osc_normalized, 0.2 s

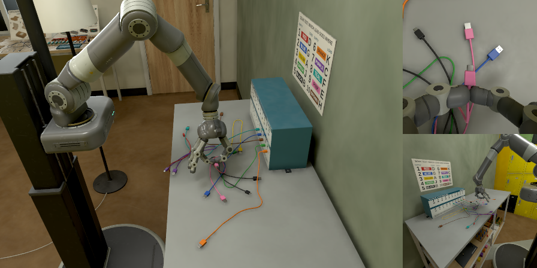R 558 -39 101, 4 -39 -92, -98 -18 4, 0, tips 0 -12 159, 30 95 176, 0 8 162, -30 94 176. Base. Camera 510 -1015 893, 0 83 -55, 100 -4 -5

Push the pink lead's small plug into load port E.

[0.071, 0.219, 0.025, -0.055, -0.008, 0.213, 1.00, 0.000, 0.011, -0.009, 0.000, 0.000, 0.000, 0.000, -0.022, -0.021, 0.000, 0.000, 0.000, 0.000, 0.000, 0.000]
